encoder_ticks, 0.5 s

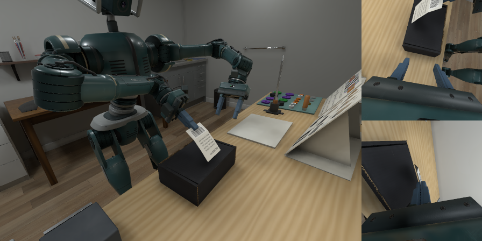R joints 86 19 -104 124 25 -95 17, 455 -17 975, 82 3 -57, 57 2 82, 0. L joints 92 58 -101 102 117 -57 -54, 464 176 959, 3 -56 -83, -100 -4 -1, 62. Torso joints 402. Base. Camera 773 -396 1224, -64 65 -41, 73 68 -5
3029,2265,867,3457,2337,964,2238,0,3099,2712,894,3208,3375,1397,1430,62,402,0,0,2048

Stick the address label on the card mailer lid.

3004,2264,844,3451,2302,971,2250,0,3099,2712,894,3208,3376,1397,1430,62,402,0,0,2048
